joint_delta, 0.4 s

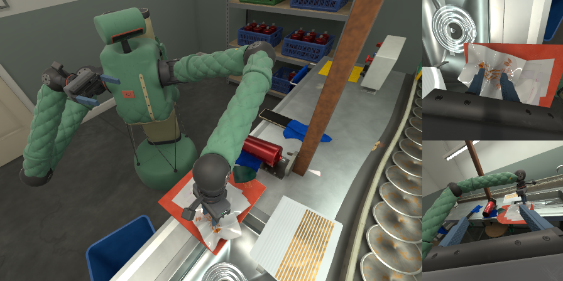R joints 63 24 -26 141 -116 70 35, 528 32 1087, 40 91 -10, 91 -41 -9, 110. L joints -58 138 55 82 -63 77 -28, 903 341 846, 4 -8 -100, -85 -52 0, 35. Torso joints 365. Camera 1176 352 1441, -71 3 -71, 10 99 -6

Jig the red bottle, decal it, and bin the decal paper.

L512509478497509491613507
